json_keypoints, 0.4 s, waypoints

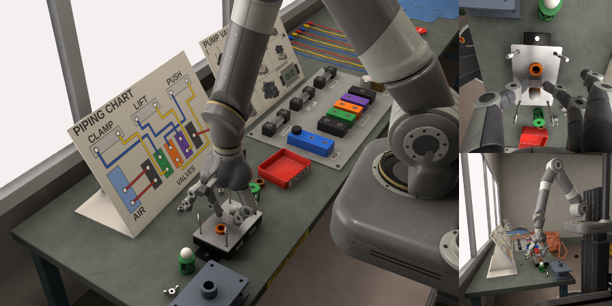R 427 41 851, 0 0 -100, 100 -9 0, 28, tips 0 -27 176, 30 94 176, 0 24 178, -30 101 175. Camera 7 796 1671, 39 -70 -60, -88 -48 0
{"arm": {"points": [426.7, 41.7, 970.6, 403.0, 43.6, 850.6, 450.4, 39.2, 850.6], "thumb": [0.0, -27.2, 175.6], "index": [30.3, 94.4, 176.3], "middle": [0.0, 23.8, 177.9], "ring": [-30.3, 101.0, 174.5]}}

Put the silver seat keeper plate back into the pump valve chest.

{"arm": {"points": [426.9, 41.7, 969.5, 403.2, 43.6, 849.5, 450.7, 39.3, 849.5], "thumb": [0.0, -28.7, 175.6], "index": [30.3, 94.5, 176.2], "middle": [0.0, 24.4, 178.0], "ring": [-30.3, 102.0, 174.5]}}
